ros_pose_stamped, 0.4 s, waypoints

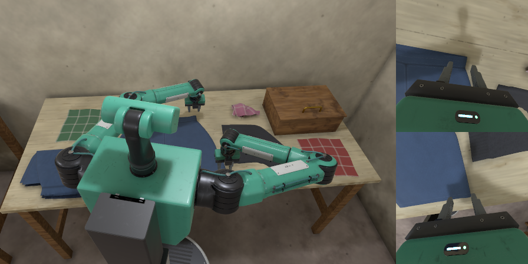R 402 -255 82, 0 0 -100, 26 -96 0, 45. L 781 -36 82, 24 7 -97, 28 -96 0, 45. Base. Camera -379 -211 1169, 67 8 -74, 16 -99 3
right_pose: {position: {x: 0.4025, y: -0.2547, z: 0.0816}, orientation: {x: 0.991, y: 0.133, z: -0.002, w: 0.000}}
right_gripper: {position: 0.0450}
left_pose: {position: {x: 0.7807, y: -0.0363, z: 0.0819}, orientation: {x: -0.982, y: -0.139, z: -0.125, w: 0.016}}
left_gripper: {position: 0.0450}
base: {forward: 0.0000, left: 0.0000, turn_left: 0.000}

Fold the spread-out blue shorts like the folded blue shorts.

right_pose: {position: {x: 0.3905, y: -0.2553, z: 0.0195}, orientation: {x: 0.991, y: 0.133, z: -0.002, w: 0.000}}
left_pose: {position: {x: 0.7770, y: -0.0267, z: 0.0194}, orientation: {x: -0.982, y: -0.139, z: -0.125, w: 0.016}}
base: {forward: -0.0001, left: -0.0002, turn_left: 0.000}
